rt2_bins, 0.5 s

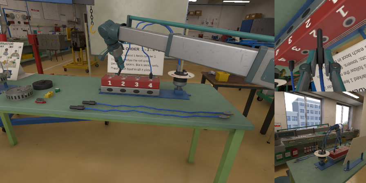R 782 -592 186, -18 -47 -87, 77 -62 17, 15. Base. Camera 612 288 389, 7 -92 -38, -100 -9 3

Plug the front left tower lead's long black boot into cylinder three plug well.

0 72 102 124 96 180 154 255 128 128 128
